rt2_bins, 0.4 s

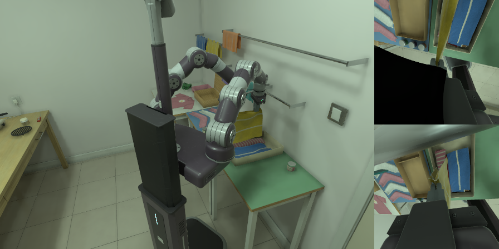R 601 -78 292, 20 12 -97, -53 -82 -21, 3. L 453 12 294, 10 17 -98, -52 -83 -20, 8. Base. Camera -569 -632 927, 61 61 -50, 68 -73 -6

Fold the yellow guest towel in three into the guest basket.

0 139 130 116 127 128 130 246 138 129 116 128 128 129 238 128 128 128
